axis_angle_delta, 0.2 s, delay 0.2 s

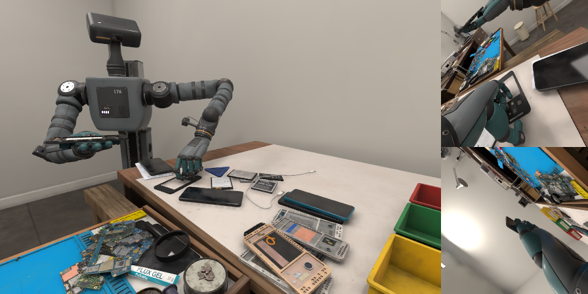R 542 127 230, 37 27 89, 70 55 -46, 30, tips 55 104 74, 27 144 97, 5 153 102, -18 145 98, -40 124 84. L 354 333 -1, 0 0 -100, -84 55 0, 33, tips 15 -14 109, 15 -80 110, 6 -44 74, -10 -40 66, -22 -39 60. Camera 1017 419 269, -97 2 -24, 2 100 1

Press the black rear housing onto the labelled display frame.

right position: 0.0 0.0 0.1; rotation: 0.80 -0.60 0.08 0.1; thumb: 0.0 0.0 0.0; index: 0.0 0.0 0.0; middle: 0.0 0.0 0.0; ring: 0.0 0.0 0.0; little: 0.0 0.0 0.0
left position: 0.1 0.0 0.1; gripper: 1.9; thumb: 0.2 -1.1 -0.2; index: 0.2 1.0 -0.2; middle: 0.0 0.0 0.0; ring: 0.0 0.0 0.0; little: 0.0 0.0 0.0
